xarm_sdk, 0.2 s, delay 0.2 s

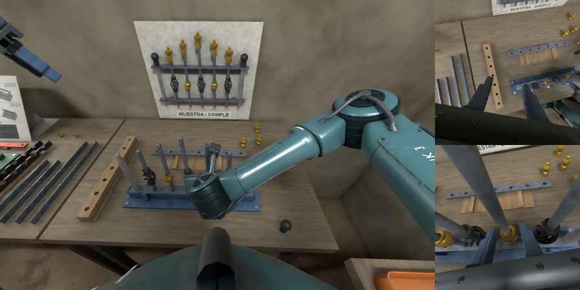R 422 26 140, 73 6 -68, 11 -99 2, 40. L 488 375 422, 39 -19 -90, -44 -90 0, 50. Base. Head 0 43. Camera 112 0 559, 73 0 -69, 0 -100 0
right.set_servo_cartesian([421.8, 26.4, 139.7, 178.4, -46.8, 7.2])
right.set_gripper_position(308)
left.set_servo_cartesian([487.8, 375.2, 422.1, -179.8, -25.7, -26.5])
left.set_gripper_position(390)
base.move(0.0, 0.0, 0.0)
head.move(-0.1, 43.3)

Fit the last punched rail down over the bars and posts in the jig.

right.set_servo_cartesian([396.5, 23.2, 151.0, 178.3, -45.7, 8.2])
left.set_servo_cartesian([494.5, 361.1, 393.6, -179.4, -25.2, -32.0])
base.move(0.1, 0.0, 0.0)
